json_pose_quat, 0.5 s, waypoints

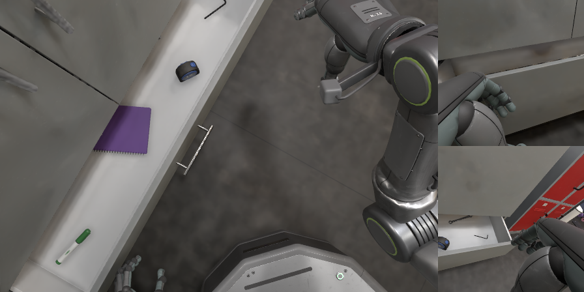R 695 -135 466, 0 0 -100, 100 0 0, 114, tips 18 -13 147, 25 124 148, 5 125 149, -15 125 145, -33 123 122. L 331 335 115, 46 -25 -85, -69 -70 -17, 56, tips 18 -19 148, 25 -92 149, 5 -93 149, -15 -94 144, -33 -96 130. Camera 551 83 948, 6 -3 -100, -27 -96 2
{"right": {"position": [0.695, -0.135, 0.466], "rotation": [0.000, -0.707, -0.707, 0.001], "gripper": 0.114, "thumb": [0.018, -0.013, 0.147], "index": [0.025, 0.124, 0.148], "middle": [0.005, 0.125, 0.149], "ring": [-0.015, 0.125, 0.145], "little": [-0.033, 0.123, 0.122]}, "left": {"position": [0.331, 0.335, 0.115], "rotation": [0.022, 0.882, -0.386, 0.270], "gripper": 0.056, "thumb": [0.018, -0.019, 0.148], "index": [0.025, -0.092, 0.149], "middle": [0.005, -0.093, 0.149], "ring": [-0.015, -0.094, 0.144], "little": [-0.033, -0.096, 0.130]}}

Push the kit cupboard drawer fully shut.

{"right": {"position": [0.695, -0.135, 0.465]}, "left": {"position": [0.373, 0.375, 0.115], "rotation": [0.023, 0.882, -0.386, 0.271], "middle": [0.005, -0.092, 0.149]}}
